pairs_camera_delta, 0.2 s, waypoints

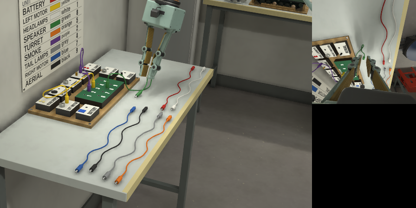R -28 -116 1840, -27 95 16, 80 32 -51, 22. Camera 1577, 8 -89 -44

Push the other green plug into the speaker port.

position x=-3 y=+4 z=-4 rotation rx=-1.9 ry=-0.4 rz=+1.7 grip=-1
